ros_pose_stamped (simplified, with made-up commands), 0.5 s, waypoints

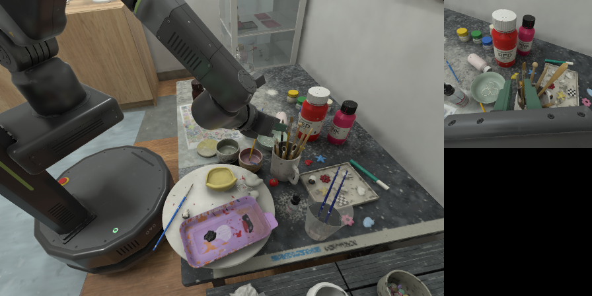R 344 -596 167, 73 -37 -57, -33 -93 17, 20. Camera -100 -757 548, 54 45 -71, 58 -81 -7
pose: {position: {x: 0.3442, y: -0.5956, z: 0.1670}, orientation: {x: 0.880, y: -0.114, z: 0.436, w: 0.151}}
gripper: {position: 0.0200}

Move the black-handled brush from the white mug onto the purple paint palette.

pose: {position: {x: 0.3526, y: -0.5996, z: 0.1598}, orientation: {x: 0.879, y: -0.115, z: 0.436, w: 0.151}}
gripper: {position: 0.0000}
